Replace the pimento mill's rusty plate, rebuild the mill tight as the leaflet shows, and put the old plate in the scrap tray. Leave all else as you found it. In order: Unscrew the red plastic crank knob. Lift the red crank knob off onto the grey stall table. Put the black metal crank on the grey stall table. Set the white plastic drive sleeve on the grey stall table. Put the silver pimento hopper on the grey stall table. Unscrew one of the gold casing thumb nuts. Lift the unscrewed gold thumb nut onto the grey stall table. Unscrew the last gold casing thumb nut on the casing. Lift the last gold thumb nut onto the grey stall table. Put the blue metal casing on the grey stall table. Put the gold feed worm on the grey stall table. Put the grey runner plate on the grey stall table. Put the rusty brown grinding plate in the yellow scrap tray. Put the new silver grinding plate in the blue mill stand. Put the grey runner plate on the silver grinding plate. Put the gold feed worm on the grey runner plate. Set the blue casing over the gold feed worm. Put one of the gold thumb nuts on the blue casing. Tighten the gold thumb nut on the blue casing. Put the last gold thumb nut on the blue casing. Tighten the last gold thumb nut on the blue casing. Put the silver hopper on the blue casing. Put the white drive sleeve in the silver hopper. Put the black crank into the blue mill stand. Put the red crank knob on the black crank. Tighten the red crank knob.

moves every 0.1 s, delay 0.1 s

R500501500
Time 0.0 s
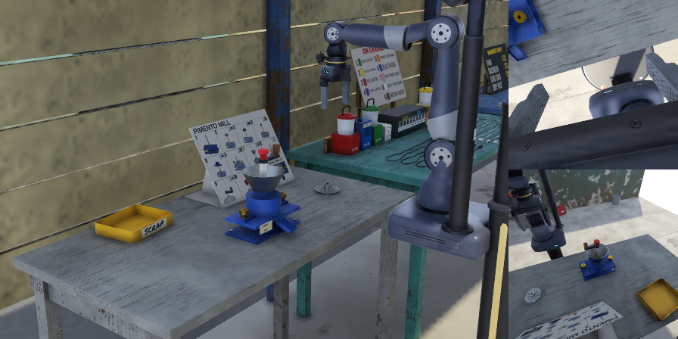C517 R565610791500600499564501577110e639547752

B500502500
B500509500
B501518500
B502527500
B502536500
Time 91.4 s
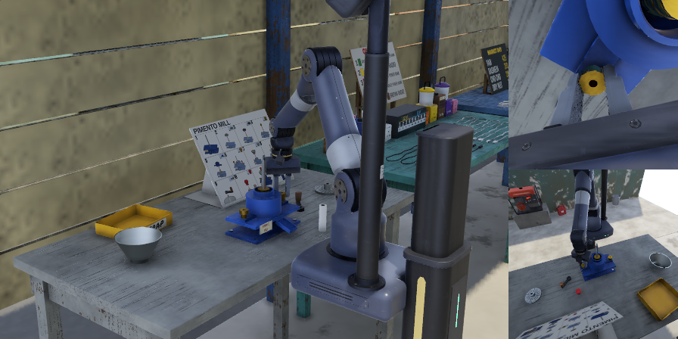C517 R520680771499600500402499482025e546565715

hold
R500501499500500499512
hold
hold
hold
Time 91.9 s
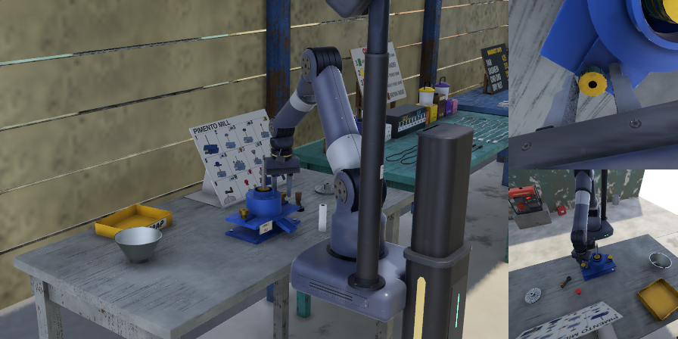C517 R520680771500600500402500481037e545565715

R501500500500513500500
R501500500500534500500
R500500500500548500500
R500501500500553500500
R500501500501555500500
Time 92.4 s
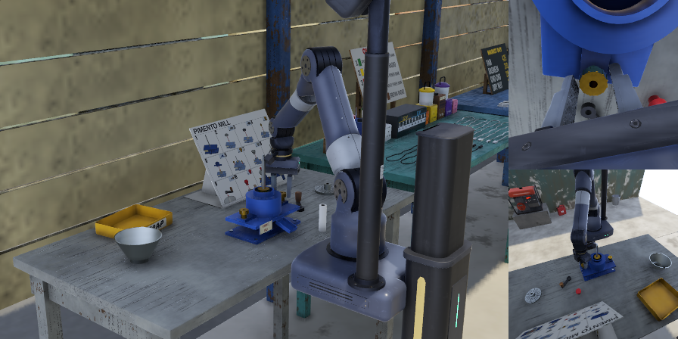C517 R520680771500600499406500533037e545565715

R500501500501554500500
R500500500500554500500
R501500500500554500500
R500501500500554500500
R500501499500554500500
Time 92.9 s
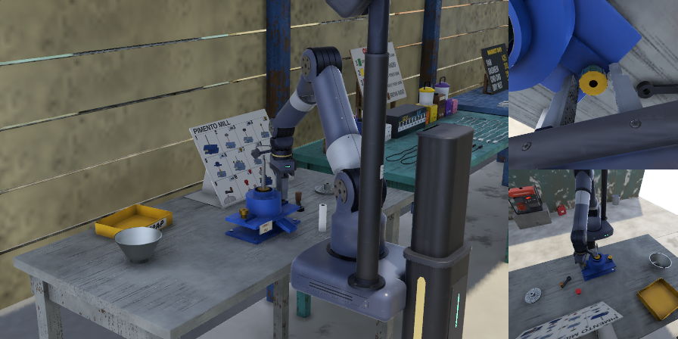C517 R520680771500600500480500598037e545565715

R500501499500553500500
R500500500501553500500
R500500500501554500500
R501500500500554500500
R501501500500553501500
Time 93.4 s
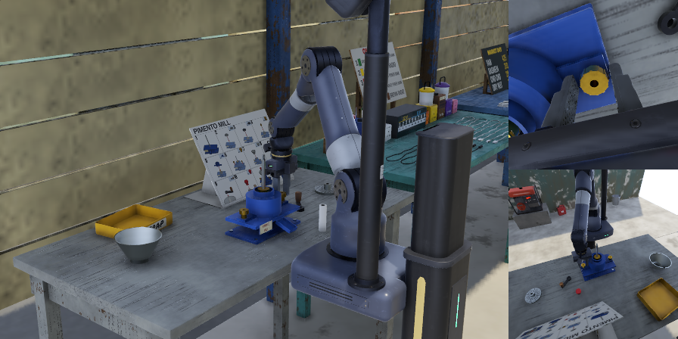C517 R520680771500600500573500569037e545565714

R500501500500554501500
R500501499500542500463
R500501500500519500500
R500500500500505500500
R500500500
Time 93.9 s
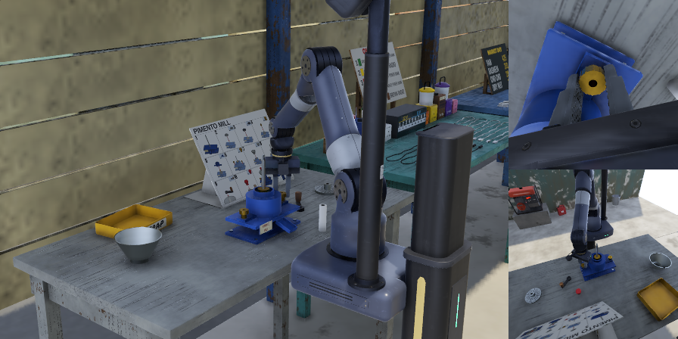C517 R520680771500600500600500507026e545565715

hold
hold
R500500500500488500500
R500500500500466500500
R500500500500451500500
R500500500500447500500
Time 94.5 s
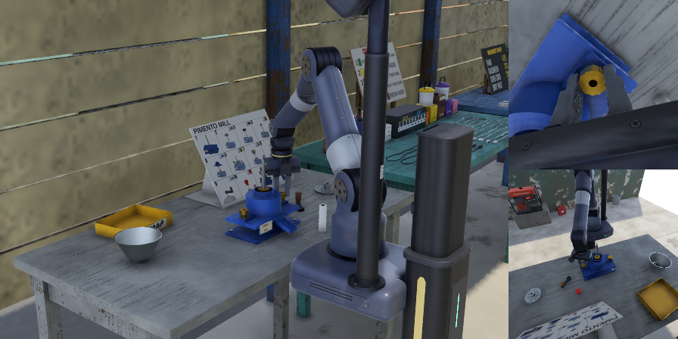C517 R520680771500600500592500539025e546565715

R500500500500446500500
R500500500500445500500
R499500500500446500500
R499500500500447500500
R499500499500445500500
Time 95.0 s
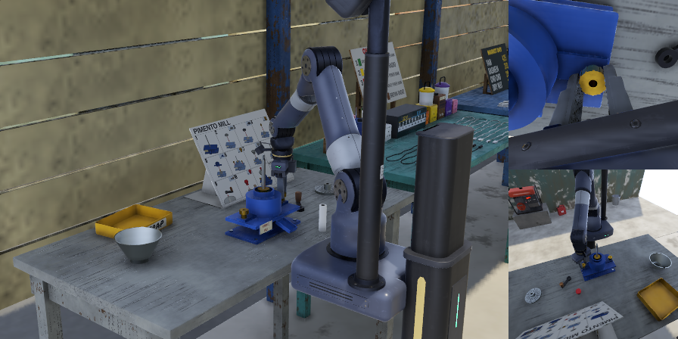C517 R520680771500600500515500599025e546565714

R500500499500446500500
R500500499499447500500
R500500499500447499500
R500500499500447499500
R500500499499446500500
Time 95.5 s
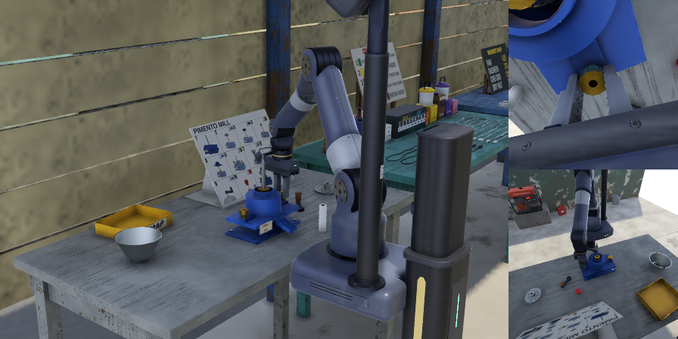C517 R520680771500600500424500565025e546565714

R500500499499446500500
R500500499499446499500
R500500499499459499500
R500500499499480499500
hold
